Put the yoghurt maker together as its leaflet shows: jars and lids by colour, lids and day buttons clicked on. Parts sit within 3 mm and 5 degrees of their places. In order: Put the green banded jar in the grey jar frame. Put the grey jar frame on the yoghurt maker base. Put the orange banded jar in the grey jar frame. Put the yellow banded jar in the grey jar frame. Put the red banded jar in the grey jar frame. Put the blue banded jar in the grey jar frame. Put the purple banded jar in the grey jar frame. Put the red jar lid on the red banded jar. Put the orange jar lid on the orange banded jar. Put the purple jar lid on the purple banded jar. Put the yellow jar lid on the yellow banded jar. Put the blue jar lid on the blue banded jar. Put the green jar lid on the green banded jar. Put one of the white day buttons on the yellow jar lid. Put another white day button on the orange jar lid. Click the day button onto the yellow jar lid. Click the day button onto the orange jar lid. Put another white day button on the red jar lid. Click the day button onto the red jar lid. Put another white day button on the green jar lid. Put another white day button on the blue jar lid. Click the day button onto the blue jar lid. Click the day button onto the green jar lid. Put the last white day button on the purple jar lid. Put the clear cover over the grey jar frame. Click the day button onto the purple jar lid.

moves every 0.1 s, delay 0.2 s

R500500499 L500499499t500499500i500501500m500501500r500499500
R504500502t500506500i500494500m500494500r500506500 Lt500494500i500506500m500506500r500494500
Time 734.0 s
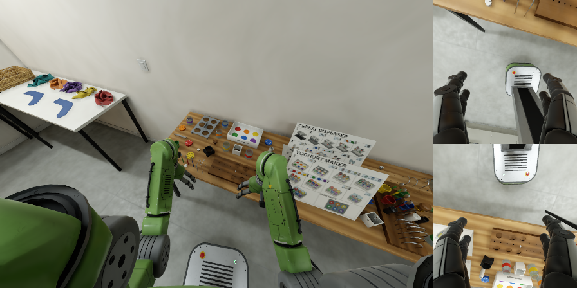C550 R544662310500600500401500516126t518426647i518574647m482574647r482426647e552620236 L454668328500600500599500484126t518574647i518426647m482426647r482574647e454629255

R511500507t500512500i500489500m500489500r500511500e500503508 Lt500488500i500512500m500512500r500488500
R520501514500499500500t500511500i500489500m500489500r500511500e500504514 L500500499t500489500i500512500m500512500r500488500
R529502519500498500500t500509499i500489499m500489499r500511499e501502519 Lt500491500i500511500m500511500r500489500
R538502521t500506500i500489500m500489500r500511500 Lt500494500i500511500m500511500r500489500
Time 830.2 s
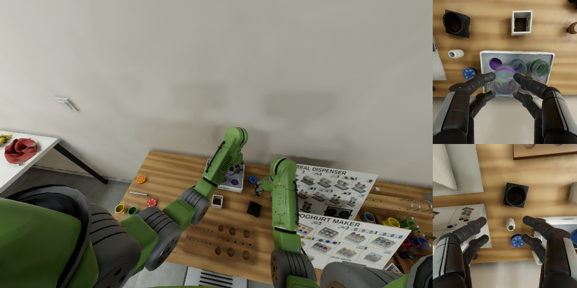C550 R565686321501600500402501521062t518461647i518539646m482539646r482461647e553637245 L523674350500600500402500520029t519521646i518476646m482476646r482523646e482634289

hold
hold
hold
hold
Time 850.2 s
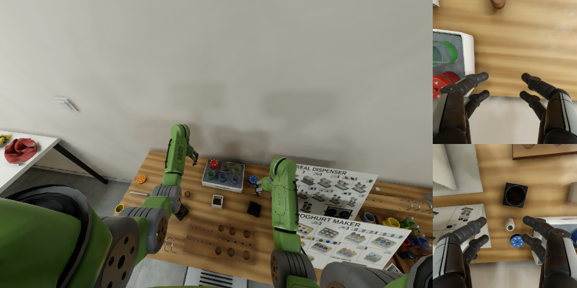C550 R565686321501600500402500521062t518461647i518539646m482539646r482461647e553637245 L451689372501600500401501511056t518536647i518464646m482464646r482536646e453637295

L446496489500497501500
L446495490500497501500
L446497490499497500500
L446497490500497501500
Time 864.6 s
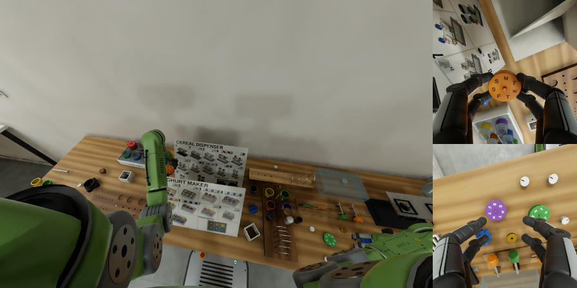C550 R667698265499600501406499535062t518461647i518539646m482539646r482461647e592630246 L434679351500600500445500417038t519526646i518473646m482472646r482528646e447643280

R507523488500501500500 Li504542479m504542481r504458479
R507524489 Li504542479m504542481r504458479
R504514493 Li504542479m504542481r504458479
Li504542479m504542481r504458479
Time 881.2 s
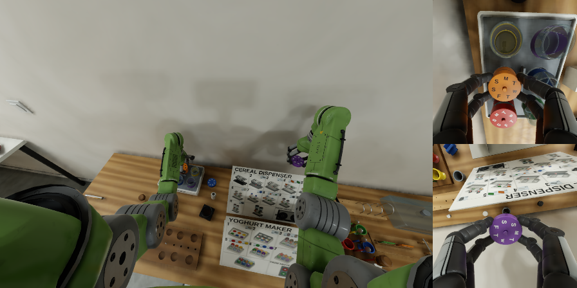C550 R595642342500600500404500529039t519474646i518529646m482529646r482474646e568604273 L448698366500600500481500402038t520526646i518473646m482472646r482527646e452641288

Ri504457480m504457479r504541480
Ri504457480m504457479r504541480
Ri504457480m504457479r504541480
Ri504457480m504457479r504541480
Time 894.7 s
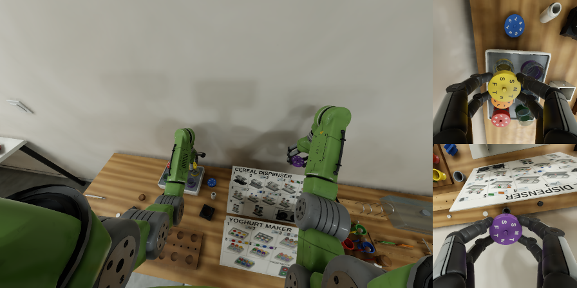C550 R595642342500600501404500529039t519474646i518529646m482529646r482474646e567604274 L466688363500600500481500402037t519525646i518472646m482471646r482527646e458642287

Ri505457480m505456478r505541480 Li502543479m502542480r502458479
Ri505457480m505456478r505541480 Li502543479m502542480r502458479
Ri505457479m505456478r505541480 Li502543479m502542480r502458479
Ri505457479m505456478r505540480 Li502543479m502542480r502458479
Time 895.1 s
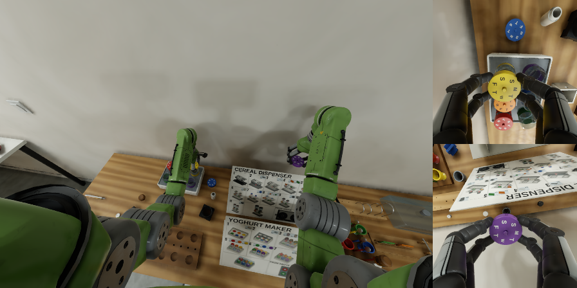C550 R595642342500600501404500529039t519474646i518529646m482529646r482474646e567604274 L467688363501600500481500402037t519525646i518472646m482471646r482527646e458642288

Ri505457479m505456478r505540480 Li502543479m502542480r502458479
Ri505457480m505456478r505541480 Li502543479m502542480r502458479
Ri505458479m505456478r505541480 Li502543479m502542480r502458479
Ri505457479m505456478r505540480 Li502543479m502542480r502458479
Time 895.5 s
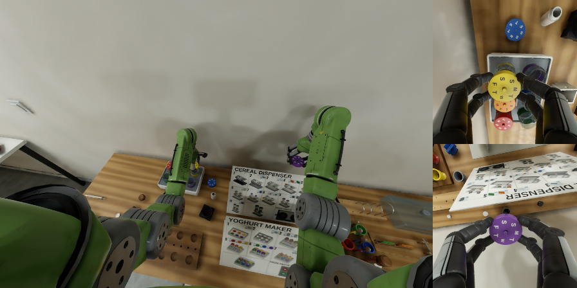C550 R595642342500600501404500529039t519474646i518529646m482529646r482474646e567604274 L467688363501600500481500402037t519525646i518472646m482471646r482527646e458642288

Ri505457479m505456478r505540480 Li502543479m502542480r502458479
Ri505458480m505456478r505540480 L499499499i502543479m502542480r502458479
Ri505458480m505456478r505541480 L498499499i502543479m502542480r502458479
Ri505458480m505456478r505541480 Li502543479m502542480r502458479
Ri505458480m505456478r505541480 Li502543479m502542480r502458479
Ri505458480m505456478r505540480 Li502543479m502542480r502458479
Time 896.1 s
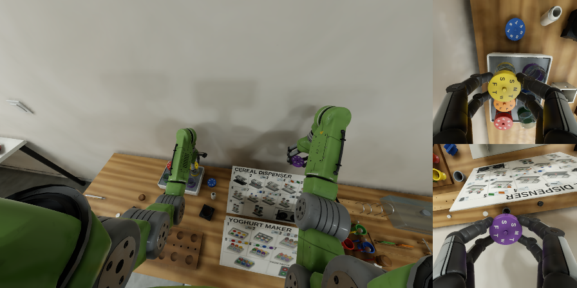C550 R595642342500600501404500529039t519474646i518529646m482529646r482474646e567604274 L466688363501600500481500402037t519525646i518472646m482471646r482527646e458642288

Ri505458480m505456478r505540480 L500500499i502543479m502542480r502458479
Ri505458480m505456478r505540480 L501504498500500501500i502543479m502542480r502458479
Ri505458480m505456478r505541480 L501510496i502543479m502542480r502458479
Ri505458480m505456478r505541480 L501516496i502543479m502542480r502458479
Ri505458480m505456478r505540480 L500519498i502543479m502542480r502458479
Ri505458480m505456478r505540480 L500516499i502543479m502542480r502458479
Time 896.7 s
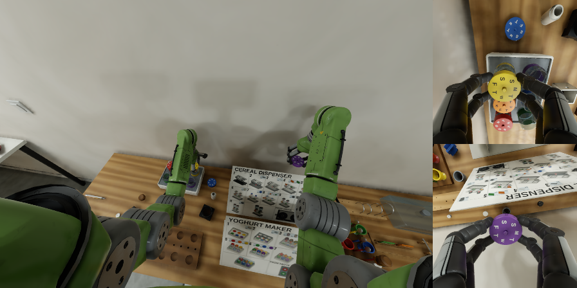C550 R595642342500600501404500529039t519474646i518529646m482529646r482474646e567604274 L467691362500600500481500402037t519525646i518472646m482471646r482527646e458642287

Ri505458480m505456478r505540480 L500511499i502543479m503542480r503458479
Ri505458480m505456478r505540480 L500509499i503543479m503542480r503458479
Ri505458480m505456478r505540480 L499509499i503543479m503542480r503458479
Ri505458480m505456478r505540480 L500508499i503543479m503542480r503458479
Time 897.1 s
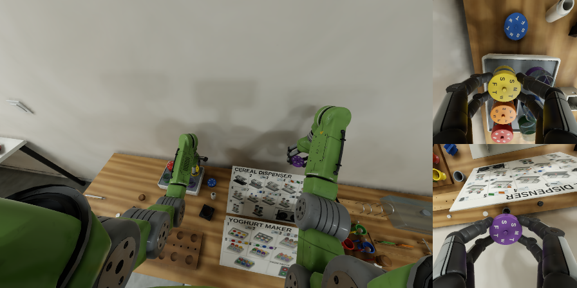C550 R595642342500600501404500529039t519474646i518529646m482529646r482474646e567604274 L467697362500600499481499402037t519525646i518472646m482471646r482527646e458643286

Ri505458480m505456478r505540480 L499508498i503543478m503542480r503458479
Ri505458480m505456478r505540480 L499510498i503543479m503542480r503458480
Ri505458480m505456478r505540481 L499511498i503542479m503542480r503458480
Ri505458480m505456478r505540481 Lt499471487i500542480
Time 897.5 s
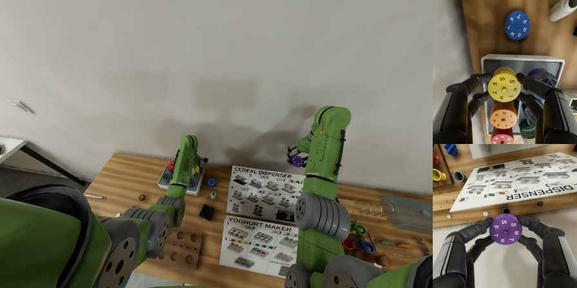C550 R595642343500600501404500529039t519474646i518529646m482529646r482474646e567604274 L467699363500600500481500402037t519525646i518472646m482471646r482527645e458643287

Ri505458480m505456478r505540480
Ri505458480m505456478r505541480 L499506498
Ri505458480m505456478r505540481 L499501498
Ri505458480m505456478r505540481 L499498498
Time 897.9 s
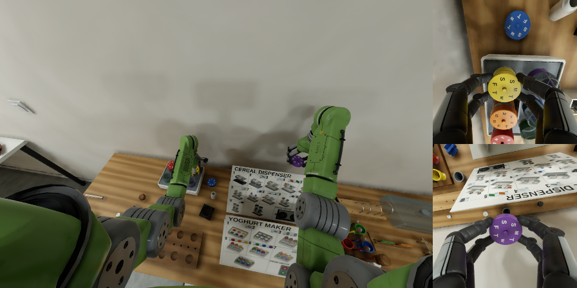C550 R595642343500600501404500529039t519474646i518529646m482529646r482474646e567604275 L467699364500600500481500402037t519525645i518473645m482471645r482527645e458643288

Ri505458480m505456478r505540481 L499495498
Ri505458480m505456478r505541480 L499494498
Ri505458480m505456478r505541480
Ri505458480m505456478r505540481
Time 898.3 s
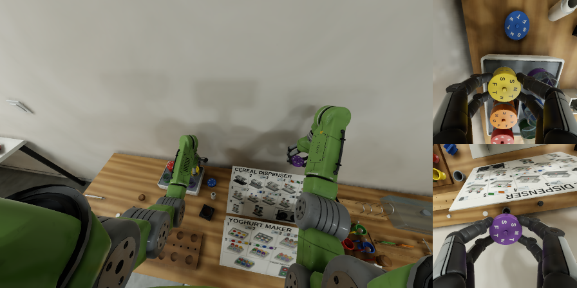C550 R595642342500600500404500529039t519474646i518529646m482529646r482474646e567604273 L467698362500600499481499402037t519525645i518473646m482471645r482527646e458643285

Ri505458480m505456478r505540481
Ri505458480m505456478r505540481
Ri505458480m505456478r505540481
Ri505458480m505456478r505540481
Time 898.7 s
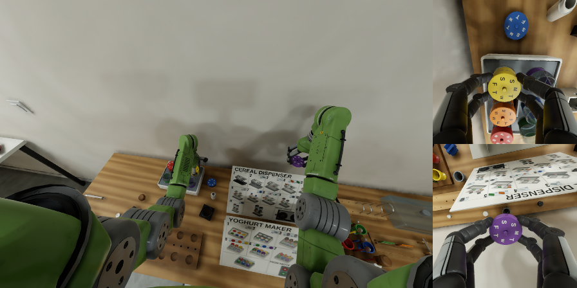C550 R595642342500600501404500529039t519474646i518529646m482529646r482474646e567604274 L467697362500600500481500402037t519525645i518473646m482471645r482527646e458643286

Ri505458480m505456478r505540481
Ri505458480m505456478r505540481
Ri505458480m505456478r505540481
Ri505458480m505456478r505540481 Lt499476490i500535485m500535486r500465485
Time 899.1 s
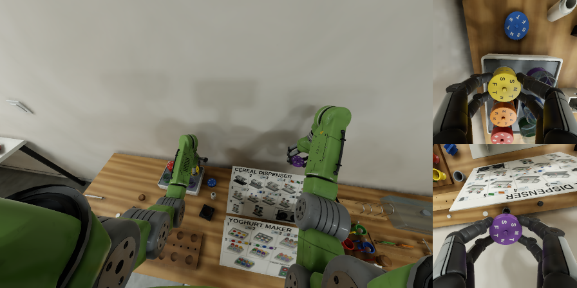C550 R595642342500600501404500529039t519474646i518529646m482529646r482474646e567604274 L467697362500600500481500402037t519525645i518473646m482471645r482527646e458643286

Ri505458480m505456478r505540481 L500502499t500490497i500514496m500514496r500486496
Ri505458480m505456478r505540481 L500504499t500501500i500500501m500500501r500500501
Ri505458480m505456478r505540481 L500503499t500501500i500499500m500499500r500501500
Ri505458480m505456478r505540481 Lt500502500i500499500m500499500r500501500
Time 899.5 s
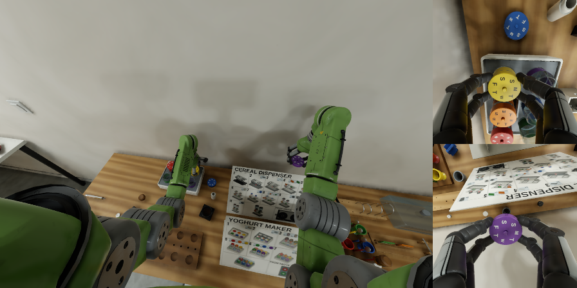C550 R595642342500600501404500529039t519474646i518529646m482529646r482474646e567604274 L467698362500600500481500402039t520526646i518471646m482470646r482528646e458643286

Ri505458480m505456478r505540481 Lt500501500i500499500m500499500r500501500
Ri505458480m505456478r505540481 L499501499t499505500i500496500m500496500r500504500
Ri505458480m505456478r505540481 Lt499507500i500494500m500494500r500506500
Ri505458480m505456478r505540481 Lt499507500i500493500m500493500r500506500
Ri505458480m505456478r505540481 Li500496500m500498500
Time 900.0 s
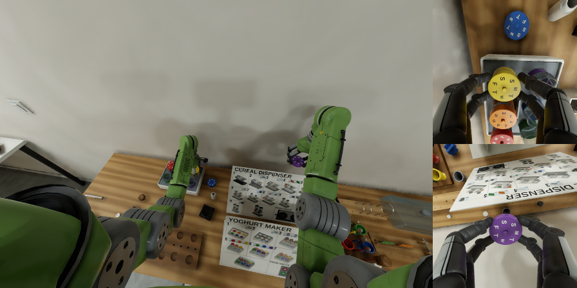C550 R595642342500600501404500529039t519474646i518529646m482529646r482474646e567604274 L467699362500600500481500402045t519530646i518469646m482468646r482531646e458643286

Ri505458480m505456478r505540481 L500498499t500501501i500499501r500501501
Ri505458480m505456478r505540481 L500495499
Ri505458480m505456478r505540481 L500490499i500501500
Ri505458480m505456478r505540481 L505485497500503500500
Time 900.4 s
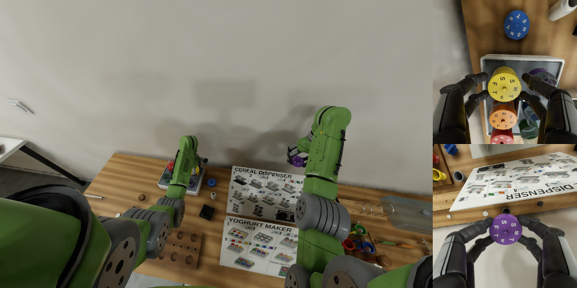C550 R595642342500600501404500529039t519474646i518529646m482529646r482474646e567604274 L467699362500600500481500402057t519536646i518463647m482463646r482536647e458643286

Ri505458480m505456478r505540481 L512482495500505500500
Ri505458480m505456478r505540481 L524488491500508500500
Ri505458480m505456478r505540481 L535495487500511500500
Ri505458480m505456478r505540481 L541509483500513500500
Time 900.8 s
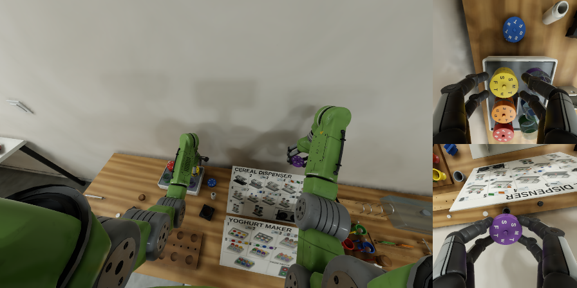C550 R595642342500600501404500529039t519474646i518529646m482529646r482474646e567604274 L470693361500600500476500403055t519536647i518464646m482464646r482536647e460643285

Ri505458480m505456478r505540481 L540520483500513500500
Ri505458480m505456478r505540481 L527519488500509500500
Ri505458480m505456478r505540481 L512509494500505500500
Ri505458480m505456478r505540481 L504506496500503499500
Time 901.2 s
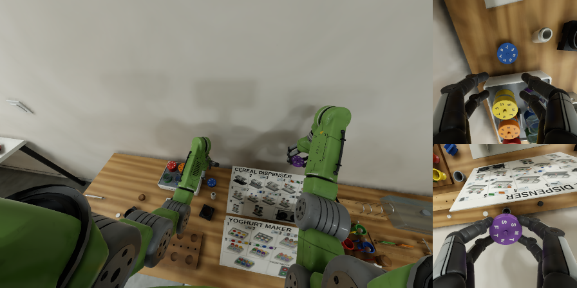C550 R595642342500600501404500529039t519474646i518529646m482529646r482474646e567604274 L486698355499600500459500409056t519536647i518464646m482464646r482536647e464644282

Ri505458480m505456478r505540481 L505511495500504499500
Ri505458480m505456478r505540481 L509520491500506499500
Ri505458480m505456478r505540481 L513526488500508500500
Ri505458480m505456478r505540481 L510520490501506500500
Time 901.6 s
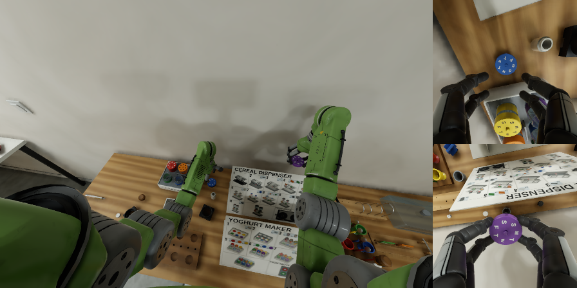C550 R595642342500600501404500529039t519474646i518529646m482529646r482474646e567604274 L489702353499600500454500411056t519536647i518464646m482464646r482536647e465645280

Ri505458480m505456478r505540481
Ri505458480m505456478r505540481
Ri505458480m505456478r505540481
Ri505458480m505456478r505540481
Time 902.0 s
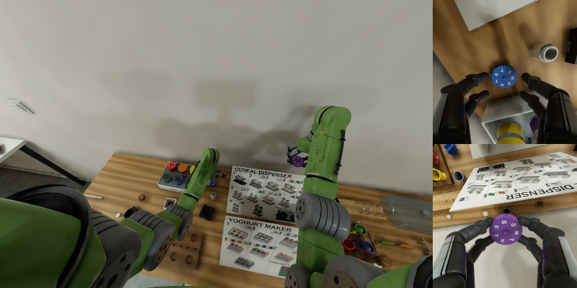C550 R595642342500600501404500529039t519474646i518529646m482529646r482474646e567604274 L493709351499600500448500414056t519536647i518464646m482464646r482536647e465645278

Ri505458480m505456478r505540481
Ri505458480m505456478r505540481
Ri505458480m505456478r505540481
Ri505458480m505456478r505540481
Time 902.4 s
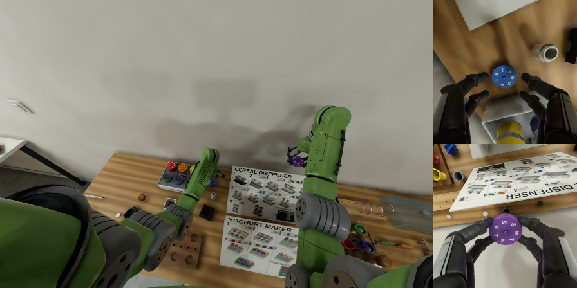C550 R595642342500600501404500529039t519474646i518529646m482529646r482474646e567604274 L493708351500600500448500414056t519536647i518464646m482464646r482536647e465645278

Ri505458480m505456478r505540481
Ri505458480m505456478r505540481 L500500499t500502500i500498500m500498500r500502499
Ri505458480m505456478r505540481 L500505500499500500500t500503500i500497500m500497500r500503499
Ri505458480m505456478r505540481 L500510500
Ri505458480m505456478r505540481 L500513500r500502500
Ri505458480m505456478r505540481 L500514499
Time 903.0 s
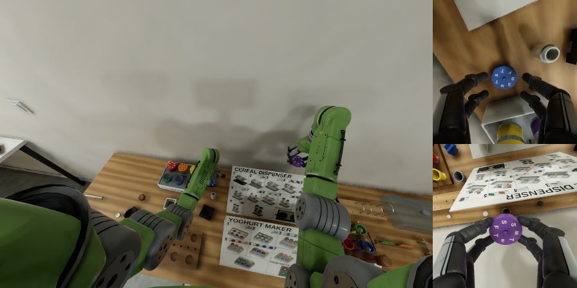C550 R595642342500600501404500529039t519474646i518529646m482529646r482474646e567604274 L493711351499600500448499414060t519538647i518462646m482462646r482538646e465645279

Ri505458480m505456478r505540481 L499514499
Ri505458480m505456478r505540481 L499513499
Ri505458480m505456478r505540481 L499510499
Ri505458480m505456478r505540481 L500507499
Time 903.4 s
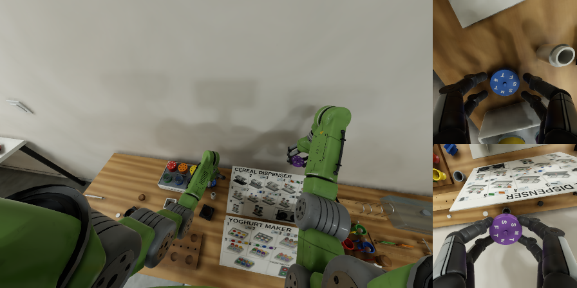C550 R595642342500600501404500529039t519474646i518529646m482529646r482474646e567604274 L493716351499600499448499414061t519538647i518462646m482461646r482539646e465645279

Ri505458480m505456478r505540481 L499504499
Ri505458480m505456478r505540481 L499502499
Ri505458480m505456478r505540481
Ri505458480m505456478r505540481 Li500499501m500500501
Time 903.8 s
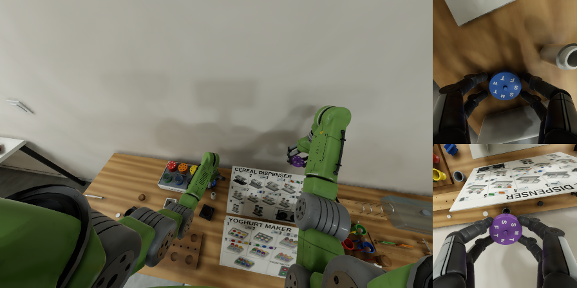C550 R595642342500600501404500529039t519474646i518529646m482529646r482474646e567604274 L493719351500600500448499414061t519538647i518462646m482461646r482539646e465645280

Ri505458480m505456478r505540481
Ri505458480m505456478r505540481 Li500498501
Ri505458480m505456478r505540481
Ri505458480m505456478r505540481
Ri505458480m505456478r505540481
Ri505458480m505456478r505540481 Li500497500m500499500
Ri505458480m505456478r505540481 Lt500498500i500501500m500502500r500498500
Ri505458480m505456478r505540481 L499501499t500495500i500505500m500505500r500495500
Ri505458480m505456478r505540481 L499500499
R499499499499500500500i505458480m505456478r505540481 Lt500495500i500505500m500505500r500495500
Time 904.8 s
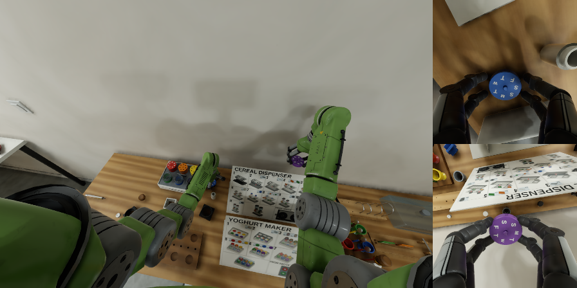C550 R595642343500600501404500529039t519474646i518529646m482529646r482474646e567604274 L493719351500600500448500414060t519538647i518462646m482461647r482538646e465645280

Ri505458480m505456478r505540481 Lt500495500i500505500m500505500r500495500
Ri505458480m505456478r505540481 Lt500495500i500505500m500505500r500495500
Ri505458480m505456478r505540481 Lt500495500i500505500m500505500r500495500
Ri505458480m505456478r505540481 Lt500495500i500505500m500505500r500495500
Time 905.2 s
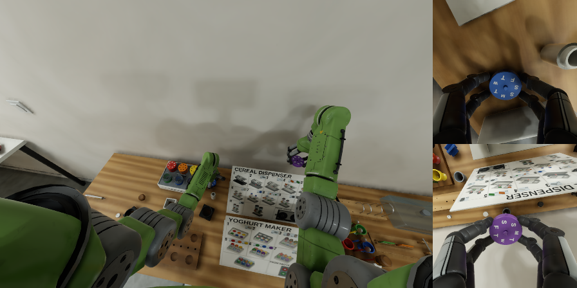C550 R595642342500600500404500529039t519474646i518529646m482529646r482474646e567603274 L493719351500600500448500414049t519531647i518467647m482466647r482532647e465645280

Ri505458480m505456478r506540481 Lt500499500i500501500m500505500r500495500
Ri505458480m505456478r506540481 Lt500494498i500508498m500508498r500493498
R498499499i505458480m505456478r506540481 Lt500482494i500526492m500526492r500476492
R491499501i505458480m505456478r506540481 Lt500471488i500541482m500541482r500461482
R481499503i505458480m505456478r506540481 Lt500468486i500545479m500545479r500457479
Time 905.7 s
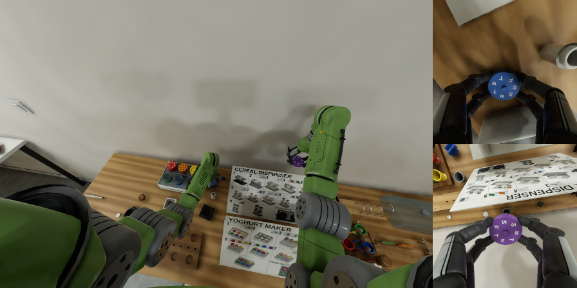C550 R595642342500600500404500529039t519474646i518529646m482529646r482474646e567603274 L493719351500600500448500414042t519527646i518469646m482469646r482528646e465645280

R468499505500499500500i505458480m505456478r506540481 L499496499t499469486r500458479
R458499507i505458480m505456478r506540481 L499490499m500542480
R450498508501499500500i505458480m505456478r506540481 L499482499
R445498509501499500500i505458480m505456478r506540481 L499475499500502499500
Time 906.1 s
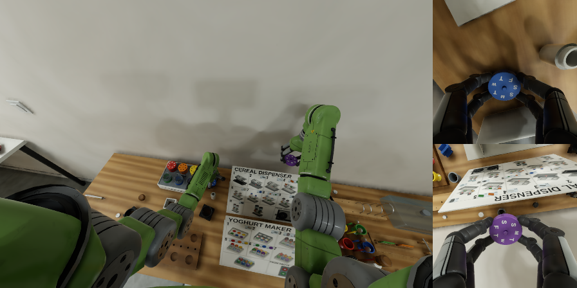C550 R583642345500600500404500528039t519474646i518529646m482529646r482474646e563604274 L493717351499600500448499414039t520526646i518471646m482471646r482527646e465645279

R443498510500499500500i505458480m505456478r506540481 L497466498500509499500
R442498511i505458480m505456478r506540481e480494509 L494460495500518500500e499500501
R442499511500499501500i505458480m505456478r506540481e480492509 L488455491500524501500e496502495
R443499510500498501500i505458480m505456478r506540481e480494510 L481455485499527501500e494503491
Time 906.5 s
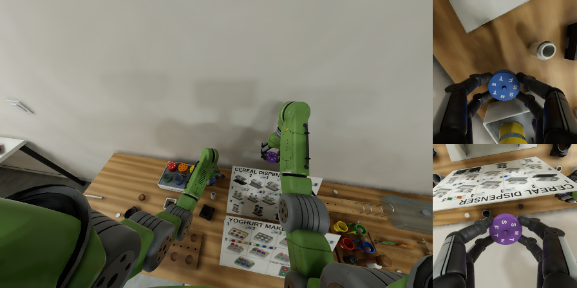C550 R560642349501600500404501527039t519474646i518529646m482529646r482474646e554604276 L492704350500600500438500422039t520526646i518471646m482471646r482527646e464646277

R443501510i505458480m505456478r506540481e479495511 L470462480499529500500e490505487
R443503510501499501500i505458480m505456478r506540481e478497512 L460471479499529500500e487505484
R443507509501499501500i505458480m505456478r506540481 L452481486499529501500e487503488
R443510508501498501500i505458480m505456478r506540481 L448488496499529501500e488500497
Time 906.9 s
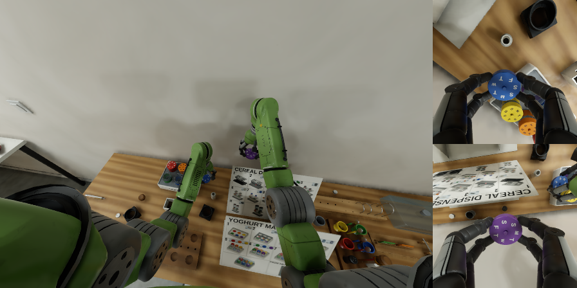C550 R536642354501600499403501525039t519474646i518529646m482529646r482474646e545601281 L480688343501600501412501452039t520526646i518471646m482471646r482527646e460648271

R444515508i505458480m505456478r506540481 L446496506499529501500e489499505
R447519508i506458480m505456478r506540481 L448502512499528501500
R449524506501499501500i506458480m505456478r506540481 L465503510499519501500
R451527504t498530486i506458480m505456478r506540481 L483501504500509501500
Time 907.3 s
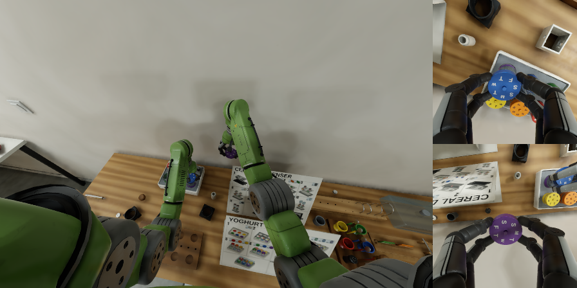C550 R513649358501600499403501523039t519474646i518529646m482529646r482474646e536604286 L460686344501600500400501491039t520526646i518471646m482471646r482527646e455648271

R453531502501498501500i506458480m505456478r506540481 L491500501500506501500
R457533501i506458480m505456478r506540481 L487501501500507501500
R468527501i505458480m505456478r506540481 L478502504501512501500
R480519501i505458480m505456478r506540481 L470504505501516501500
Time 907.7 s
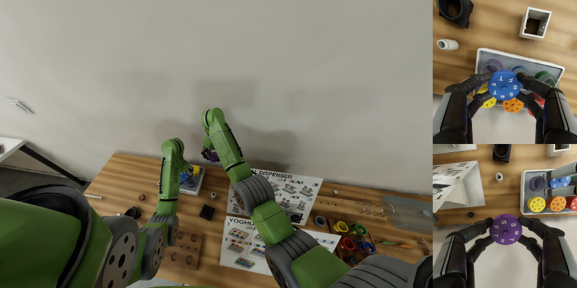C550 R493661359501600499402501521039t518474646i518529646m482529646r482474646e526609290 L453687346500600499400500503039t520526646i518471646m482471646r482527646e454647272

R485521500i505458480m505456478r506540481 L477503504500512501500
R485526500i505458480m505456478r505540481 L491501501500505501500
R489520499i505458480m505456478r505540481
Ri505458480m505456478r505540481
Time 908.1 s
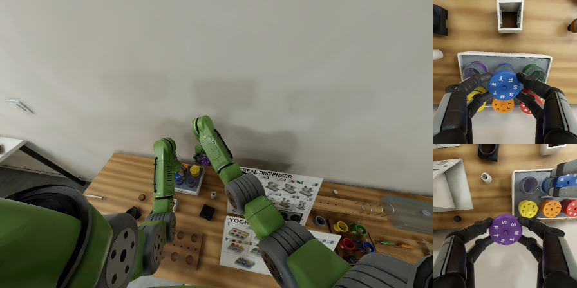C550 R485671360501600499402501521039t518474646i518529646m482529646r482474646e522611291 L444688348500600500402500519039t520526646i518471646m482471646r482527646e452647274

Ri505458480m505456478r505540481
Ri505458480m505456478r505540481
R502500499i505458480m505456478r505540481
R501500499i505458480m505456478r505540481
